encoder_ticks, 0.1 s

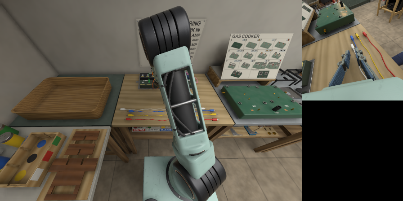R joints -31 35 -25 118 -45 59 -38, 410 -154 47, -13 -81 -57, -99 17 -1, 21. Torso joints 292. Base. Camera -2 135 565, 65 0 -76, -1 -100 0
1694,2444,1759,3391,1533,2723,1610,21,292,0,0,2048

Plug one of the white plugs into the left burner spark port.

1696,2420,1729,3468,1435,2634,1635,20,292,0,0,2048
